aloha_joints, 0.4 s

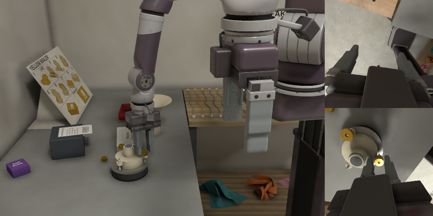R joints -21 41 38 87 1 13 89, 405 -57 902, 1 1 -100, -93 -36 -1, 28. L joints 51 -1 31 95 0 55 -51, 277 461 1195, -1 0 -100, 0 -100 0, 94. Torso joints 844. Base. Camera 429 900 1399, -8 -93 -36, -99 10 -3
[0.897, -0.019, 0.537, 1.665, -0.005, 0.964, -0.894, 1.00, -0.362, 0.722, 0.665, 1.518, 0.011, 0.220, 1.554, 0.29, 0.844, 0.000, 0.000, 0.000]

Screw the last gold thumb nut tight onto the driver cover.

[0.895, -0.018, 0.537, 1.664, -0.005, 0.964, -0.892, 1.00, -0.349, 0.649, 0.648, 1.558, 0.003, 0.273, 1.001, 0.29, 0.844, 0.000, 0.000, 0.000]
